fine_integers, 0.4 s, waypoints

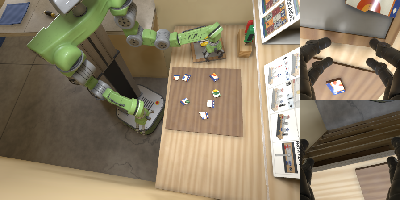R 392 -200 972, 0 0 -100, -19 98 0, 126, tips 18 -74 147, 18 74 147, -18 74 147, -18 -74 147. L 528 424 936, 7 6 -100, 71 70 9, 59, tips 18 38 146, 18 -38 146, -18 -38 146, -18 37 146. Base. Camera 754 -343 2050, -35 23 -91, 82 54 -18
39189,-20008,97196,2997,-31255,53,12610,1842,-7385,14667,1842,7366,14673,-1842,7367,14673,-1842,-7367,14673,52829,42440,93606,11906,28564,1223,5920,1848,3757,14634,1842,-3763,14628,-1842,-3756,14617,-1842,3734,14628,0,0,0

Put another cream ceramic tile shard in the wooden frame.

39188,-20027,97190,2997,-31251,46,12610,1843,-7381,14669,1842,7362,14675,-1842,7362,14675,-1842,-7362,14675,60004,30431,93581,7694,30426,26,5969,1848,3779,14637,1842,-3753,14630,-1842,-3746,14619,-1842,3771,14632,-6,7,1
